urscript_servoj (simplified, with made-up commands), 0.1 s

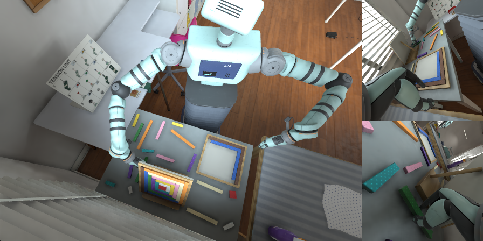R joints 48 63 -48 71 125 -58 -70, 573 -345 21, 30 -7 -95, 22 98 0, 6, tips 13 26 104, 13 52 105, 5 37 61. L joints 26 87 -25 121 118 -60 -16, 398 278 132, 1 0 -100, -42 91 0, 19, tips 12 -17 105, 13 -61 106, 5 -37 62. Torso joints 243. Base. Camera 667 -115 940, -40 -5 -91, -12 99 0
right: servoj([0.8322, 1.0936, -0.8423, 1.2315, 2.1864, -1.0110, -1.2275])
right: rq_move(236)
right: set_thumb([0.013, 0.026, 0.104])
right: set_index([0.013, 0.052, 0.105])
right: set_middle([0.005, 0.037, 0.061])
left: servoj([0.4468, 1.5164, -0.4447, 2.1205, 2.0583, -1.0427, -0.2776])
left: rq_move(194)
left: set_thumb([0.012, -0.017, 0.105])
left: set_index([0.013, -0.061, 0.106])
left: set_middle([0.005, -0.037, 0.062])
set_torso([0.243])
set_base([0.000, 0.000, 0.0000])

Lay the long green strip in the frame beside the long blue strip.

right: servoj([0.8130, 1.1870, -0.8600, 1.4431, 2.1144, -0.9388, -1.0871])
right: rq_move(255)
right: set_thumb([0.014, 0.036, 0.101])
right: set_index([0.015, 0.041, 0.102])
right: set_middle([0.005, 0.037, 0.059])
left: servoj([0.4446, 1.5181, -0.4433, 2.1220, 2.0584, -1.0409, -0.2786])
left: set_thumb([0.013, -0.017, 0.105])
set_base([0.000, 0.000, -0.0002])
